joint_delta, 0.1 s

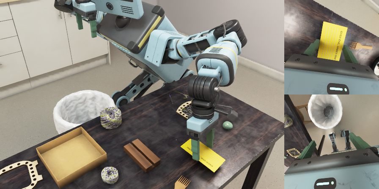R joints 166 -3 -69 72 -61 115 -92, 428 62 258, 0 0 -100, 0 -100 0, 110. L joints 60 123 -34 90 109 -69 85, 395 712 49, 9 25 -96, 98 15 13, 76. Torso joints 141. Camera 891 1022 644, -51 -64 -57, -78 62 0

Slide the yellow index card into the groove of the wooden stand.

R500500500500500500500500 L528495508471554480530499
